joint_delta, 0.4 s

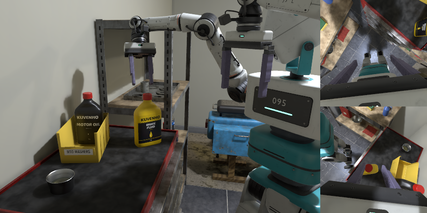R joints 150 8 122 69 46 105 55, 427 -431 280, 17 46 -87, 95 -32 2, 61. L joints 144 6 -92 79 143 -102 78, 304 -27 312, 0 0 -100, 0 -100 0, 128. Torso joints 374. Camera 898 460 473, -51 -81 -29, -85 53 0

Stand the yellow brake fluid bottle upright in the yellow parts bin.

R456550558455419535327496 L501501501499501498500500 T499
